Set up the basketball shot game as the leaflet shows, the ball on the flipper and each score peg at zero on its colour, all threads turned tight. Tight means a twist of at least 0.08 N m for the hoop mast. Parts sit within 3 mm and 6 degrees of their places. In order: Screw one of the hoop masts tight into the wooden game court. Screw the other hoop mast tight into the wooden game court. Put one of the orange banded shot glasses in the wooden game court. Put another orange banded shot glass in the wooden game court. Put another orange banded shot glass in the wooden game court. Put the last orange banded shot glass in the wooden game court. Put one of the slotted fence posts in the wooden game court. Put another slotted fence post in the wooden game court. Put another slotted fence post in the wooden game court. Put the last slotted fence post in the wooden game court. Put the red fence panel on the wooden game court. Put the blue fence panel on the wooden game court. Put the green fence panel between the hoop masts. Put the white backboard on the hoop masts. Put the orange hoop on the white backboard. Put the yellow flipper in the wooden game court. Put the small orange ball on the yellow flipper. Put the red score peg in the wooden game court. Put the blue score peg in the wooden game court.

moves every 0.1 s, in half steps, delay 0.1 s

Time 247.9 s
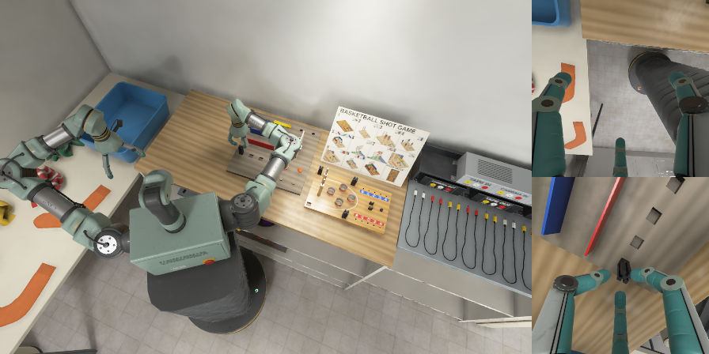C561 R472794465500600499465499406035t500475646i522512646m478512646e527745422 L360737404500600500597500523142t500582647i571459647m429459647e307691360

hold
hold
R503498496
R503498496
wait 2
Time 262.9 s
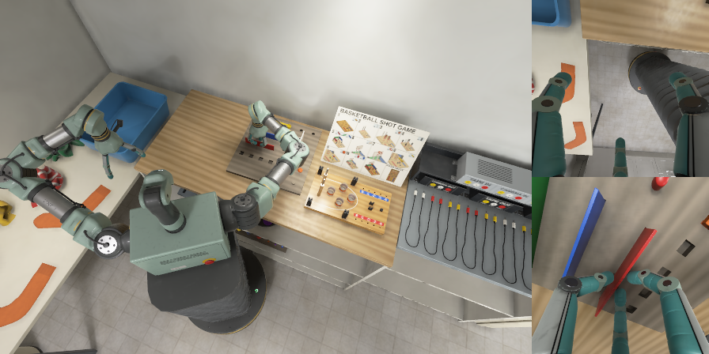C561 R495806473500600500466500406021t500481645i516510645m485509644e535749416 L360737404500600500597500523142t500582647i571459647m429459647e307691360

Rt500499501i501500501m499501501
R500498496t500496502i504502503m495503503
hold
Rt500501501i499500502m500500502
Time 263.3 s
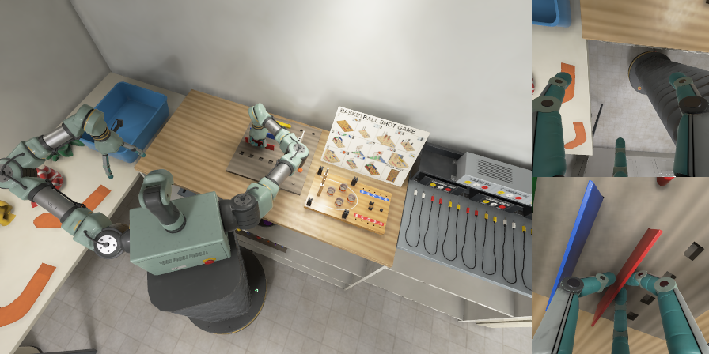C561 R495809473500600500465500406018t500482645i515508645m486508645e535750415 L360737404500600500597500523142t500582647i571459647m429459647e307691360

Rt500504500i496498500m503498500
Rt500505500i495497500m504497500
Rt500505500i495497500m505497500
Rt500504500i495497500
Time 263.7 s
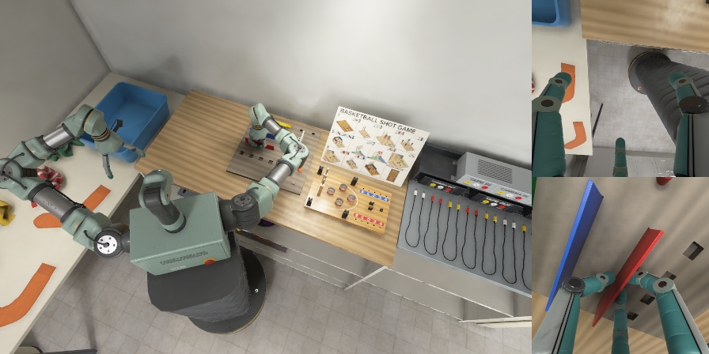C561 R495809473500600500465500406017t500483646i514508647m486508647e535750415 L360737404500600500597500523142t500582647i571459647m429459647e307691360

Rt500504500i495497500m505497500
Rt500504500i495497499m505497499
Rt500505500i495497499m505497499
Rt500499500i495497500m501500500
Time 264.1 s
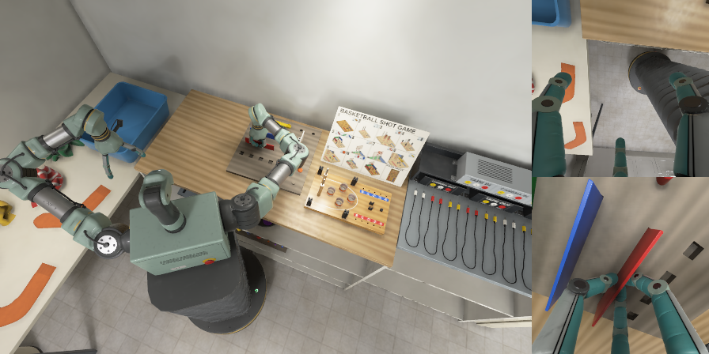C561 R495809473500600500466500406007t500487647i509506647m490506647e535750415 L360737404500600500597500523142t500582647i571459647m429459647e307691360

Rt500503498i497497498m503498498
Rt500507496i492494494m508495495
Rt500512495i488492491m513492492
Rt500512494i487492491m512492492
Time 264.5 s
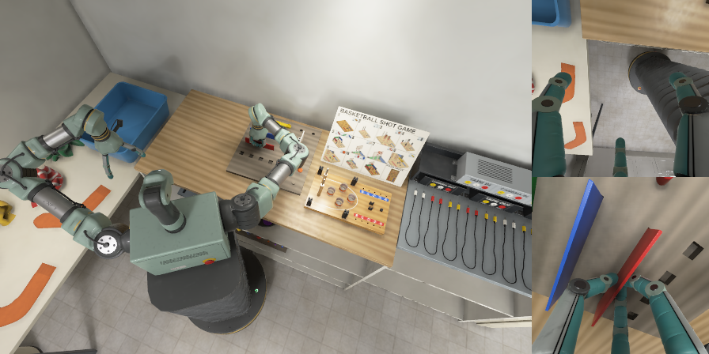C561 R495809473500600500466500406003t500488647i507504647m493505646e535750415 L360737404500600500597500523142t500582647i571459647m429459647e307691360

hold
R499494498
R499486498
R499478498
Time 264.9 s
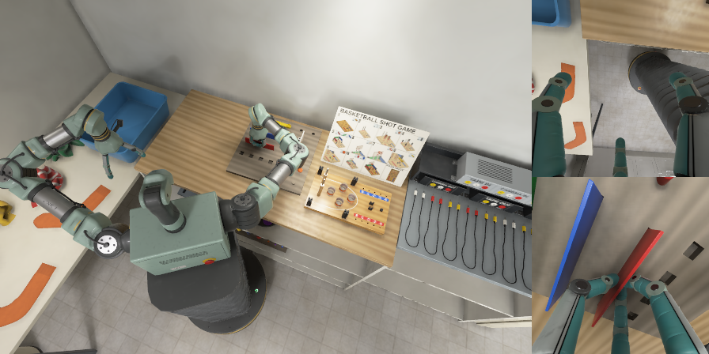C561 R495809473500600500465500406001t500489646i506505646m494504645e535750415 L360737404500600500597500523142t500582647i571459647m429459647e307691360

R501470497
R500470496
R500476496
R498486496
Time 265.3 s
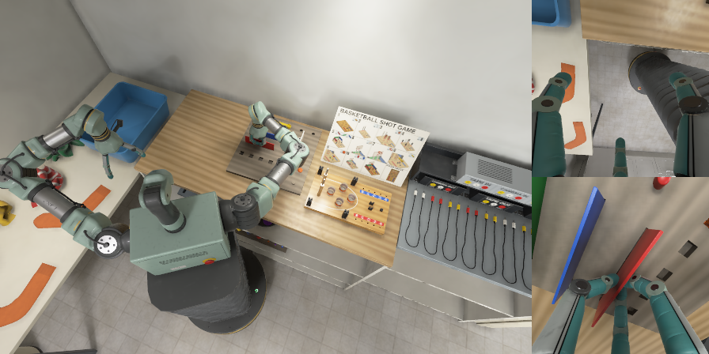C561 R495804473500600500465500406001t500489646i506505646m494504645e536748416 L360737404500600500597500523142t500582647i571459647m429459647e307691360

hold
R499496498
hold
R501494497
R502480495
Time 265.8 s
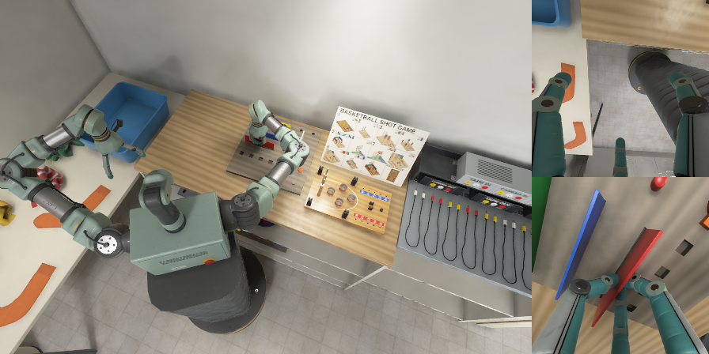C561 R495804473500600500466500406001t500489646i506505646m494504645e536748416 L360737404500600500597500523142t500582647i571459647m429459647e307691360

R504464487
R517454462
R530456433500502500500
R545466405
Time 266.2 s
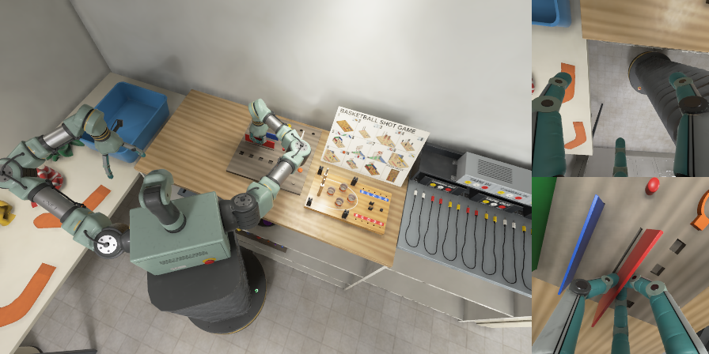C561 R495799472500600500466500406001t500489646i506505646m494504645e538745415 L360737405500600500597500523142t500582647i571459647m429459647e307691360

R554474387
R557480379
R558482378
R557482379
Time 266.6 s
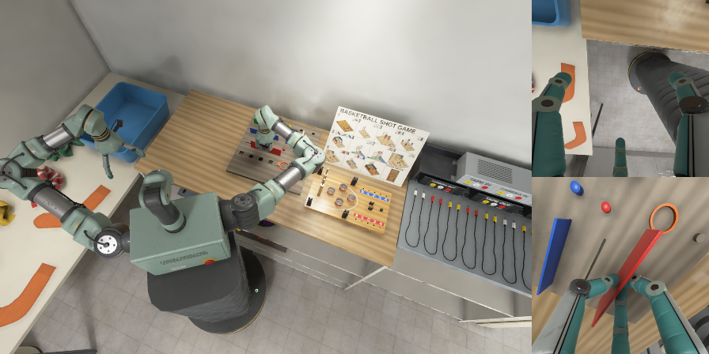C561 R504795455500600500465500406001t500489646i506505646m494504645e552742403 L360737404500600500597500523142t500582647i571459647m429459647e307691360

R557482379i489491492m511493493
R556480377
R556480377
R558480378
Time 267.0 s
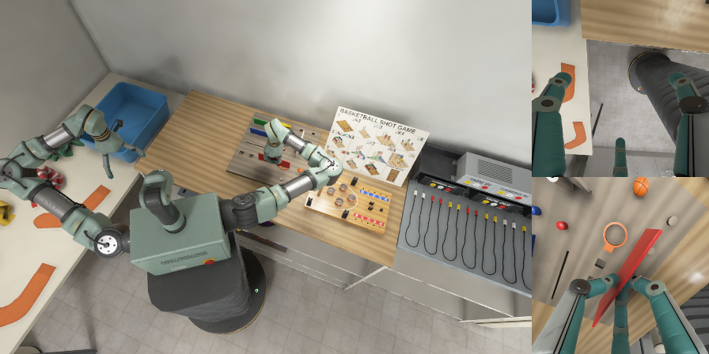C561 R514792434500600500465500406001t500489646i506504646m494505645e565736386 L360737405500600500597500523142t500582647i571459647m429459647e307691360

R558480378
R562480380498502501500
R563480382
R569480386
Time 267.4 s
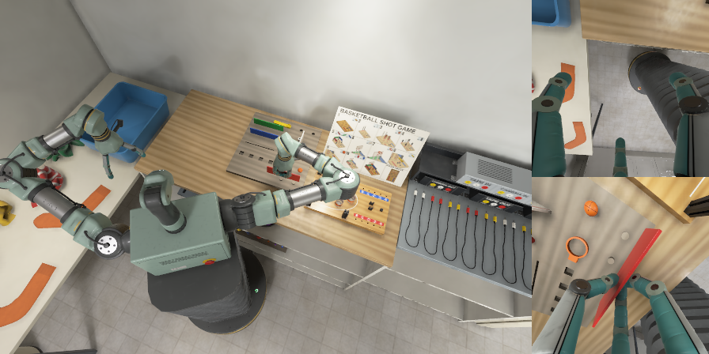C561 R526789412500600500464500407001t500489646i506504646m494505645e575717359 L360737404500600500597500523142t500582647i571459647m429459647e307691360

R576482389
R584480396502500499500e484418355
R590480404
R602480418
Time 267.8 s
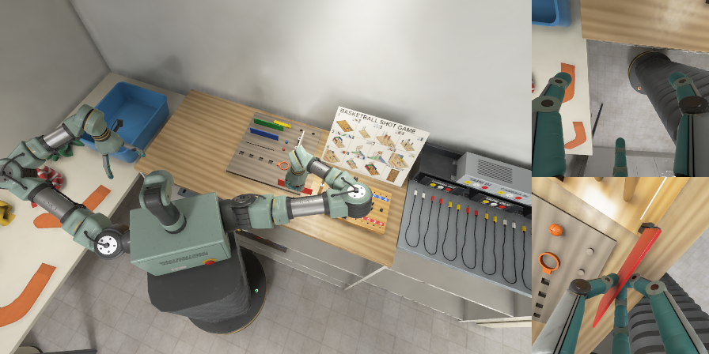C561 R538787396500600500464500407001t500489646i506504646m494505645e575705340 L360737404500600500597500523142t500582647i571459647m429459647e307691360

R613482431502502499500
R620484445
R622486457504500498500
R613496466504500498500e484496456
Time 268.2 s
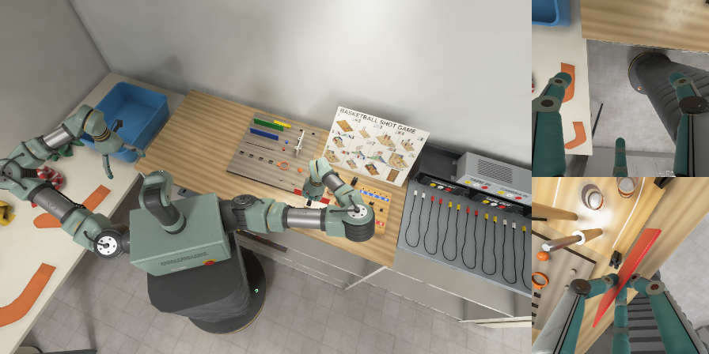C561 R559784383500600501463501407001t500489646i506504646m494505645e568695318 L360737404500600500597500523142t500582647i571459647m429459647e307691360

R594508474
R560520480
R529526490
R506520495
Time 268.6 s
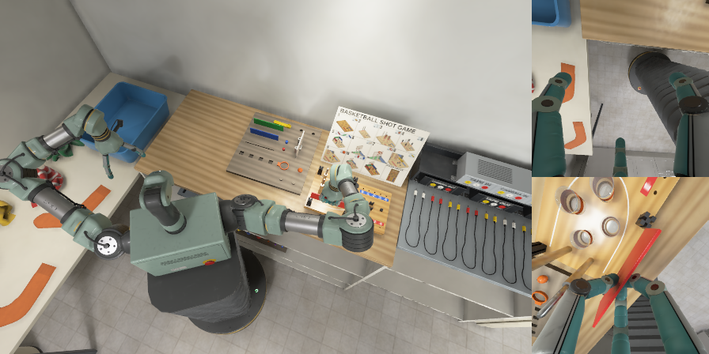C561 R573785379500600503463503407001t500489646i506504646m494505645e567696314 L360737404500600500597500523142t500582647i571459647m429459647e307692360

R499512498
Rt501511494i489492493
hold
R498498496
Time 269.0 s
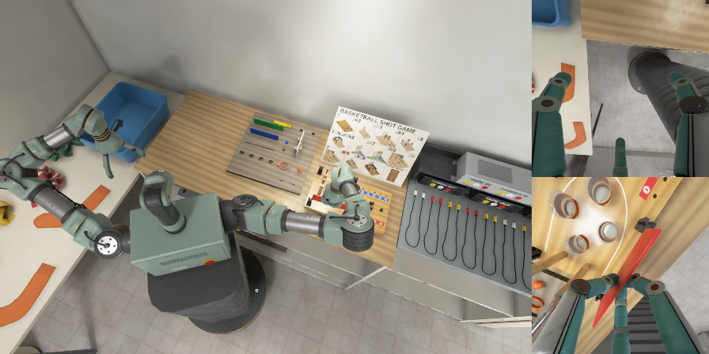C561 R575788379501600503463503407001t500489646i506504646m494505645e568697315 L360737405500600500597500523142t500582647i571459647m429459647e307692360

hold
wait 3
R499498498501502497500
hold
R498498496500502496500
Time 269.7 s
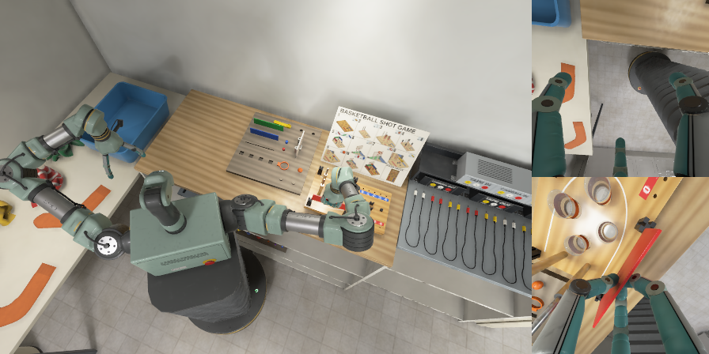C561 R575788379502600503463503407001t500489646i506504646m494505645e568697315 L360737404500600500597500523142t500582647i571459647m429459647e307692360

R498498496
R498498496498502496500
R499500498t501512494
R499500498499502498500
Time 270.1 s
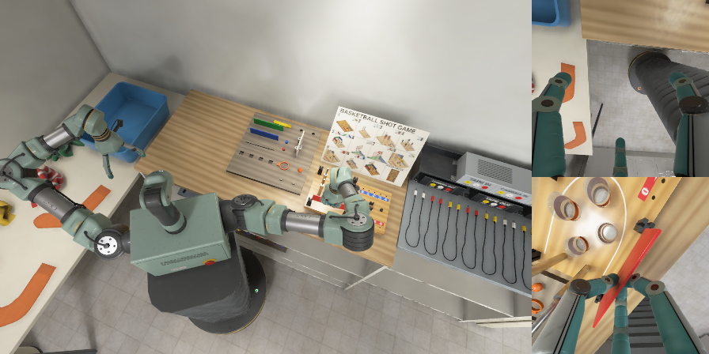C561 R575789379503600503462504407001t500489646i506504646m494505645e568697315 L360737404500600500597500523142t500582647i571459647m429459647e307692360

R499506498
R496510497
R495510498
R493506499
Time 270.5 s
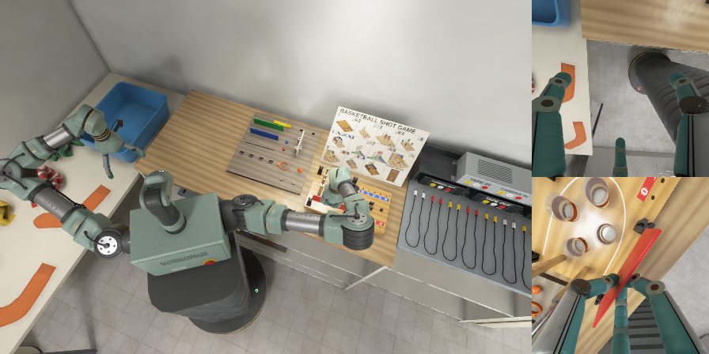C561 R575790379504600502462503408001t500490646i506505646m494505645e569697316 L360737405500600500597500523142t500582647i571459647m429459647e307692360

R496502500
R497502499501500502500
R501506497503500505500t501512494
R503508496504500507500t501512494
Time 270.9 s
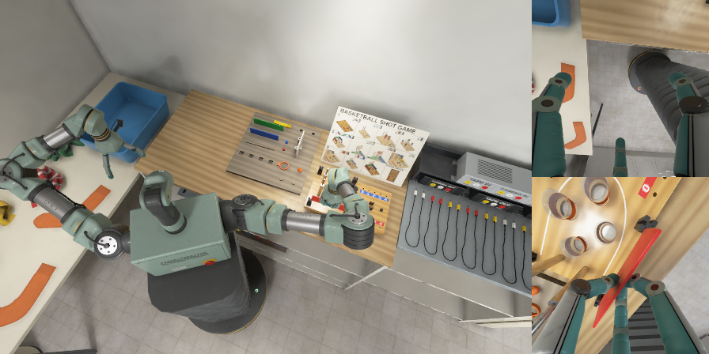C561 R574791379503600502461503408001t500490646i506505646m494505645e569698317 L360737404500600500597500523142t500582647i571459647m429459647e307692360

Rt501512494
Rt501512493
R498498496t501512493
Rt501512494m510493494
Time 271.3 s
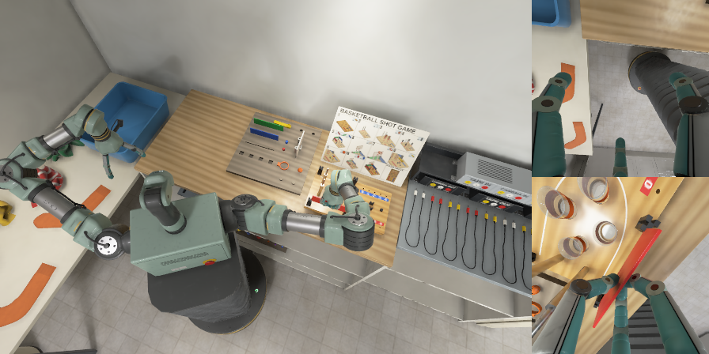C561 R574793379500600503461503408001t500490646i506505646m494505645e569699316 L360737404500600500597500523142t500582647i571459647m429459647e307692360

Rt501511494i489492493
R499500498t501511494
R499512498t501512493
R499526498t501512493
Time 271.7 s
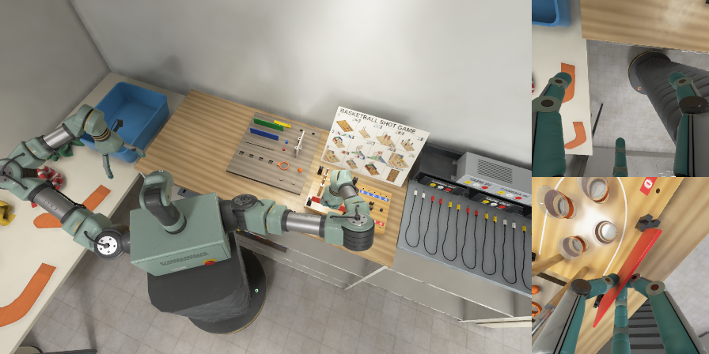C561 R574793379501600503461503408001t500490646i506505646m494505646e569699316 L360737404500600500597500523142t500582647i571459647m429459647e307692360

R499540498t501512493
R499548498t501511493
R499546498t501511494
R498540496502500499500t501511494e510528511
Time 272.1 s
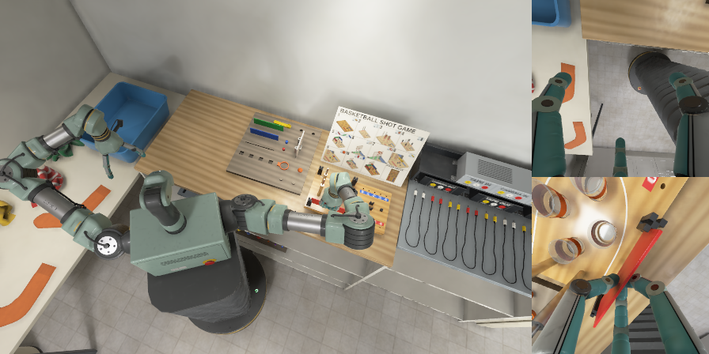C561 R575800379500600503461503408001t500490646i506505646m494505646e571703319 L360737404500600500597500523142t500582647i571459647m429459647e307692360

R498524496t501511494
Rt501511494
Rt501511494
Rt501511494
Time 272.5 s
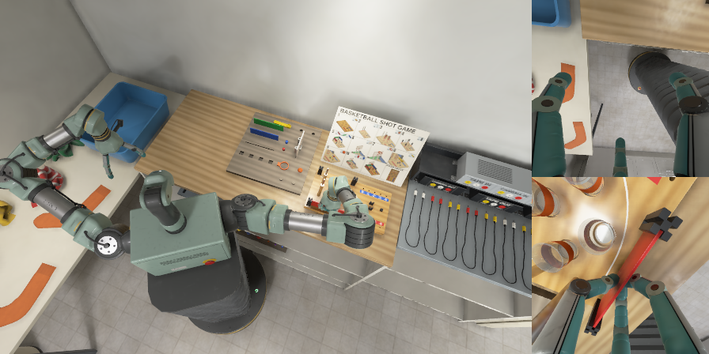C561 R575805379501600504461504408001t500490646i506505646m494505646e572705319 L360737404500600500597500523142t500582647i571459647m429459647e307691360

Rt501511494
Rt501509495i491494494m508494495
Rt500503499i497498499m503498499
Rt500499500i501500500m499500500
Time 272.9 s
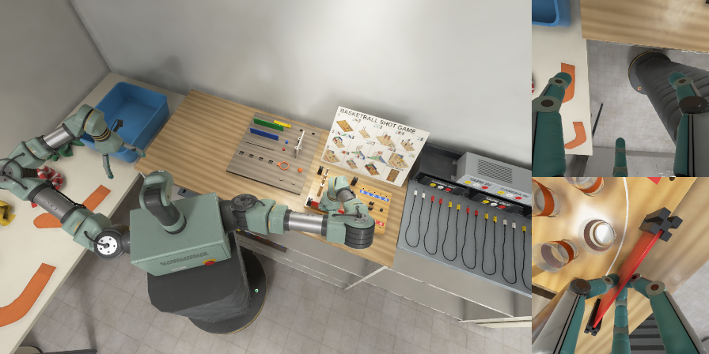C561 R575805379501600504461504408001t500490646i506505646m494505646e572705319 L360737405500600500597500523142t500582647i571459647m429459647e307691360

Rt500498500i502501500m498501500
Rt500497500i503502500m497502500
Rt500496500i504502500m496502500
Rt500490500i510505500m490505500
Rt500493500
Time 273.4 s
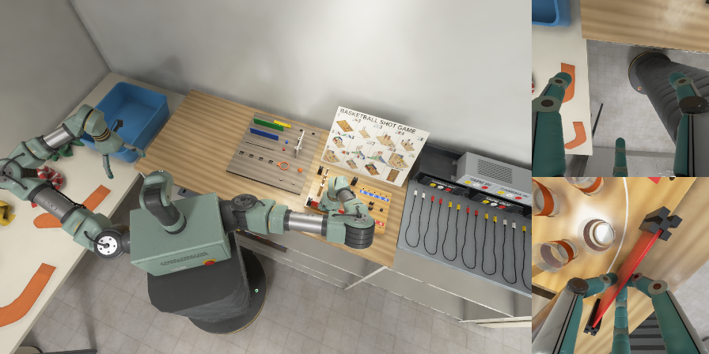C561 R574805379501600504461504408008t500486646i509507647m491507646e572705319 L360737404500600500597500523142t500582647i571459647m429459647e307691360

Ri507503500m493503501
hold
hold
Rm499500500
